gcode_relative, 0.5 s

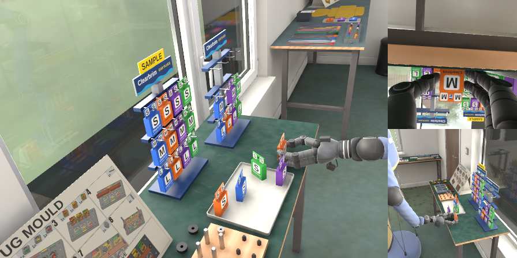R 672 -386 32, 96 19 -20, -19 98 1, 51, tips 0 -38 176, 15 35 178, -15 35 178. Base. Camera 325 494 692, 57 -65 -50, -80 -59 -13

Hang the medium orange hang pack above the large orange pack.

G91 G1 X43.8 Y-11.3 Z46.1 A-1.3 B5.6 C1.1 S34.1
M100 (thumb) 0.0 3.3 -1.1
M100 (index) 0.0 -4.0 -1.2
M100 (middle) 0.0 -3.5 -1.3
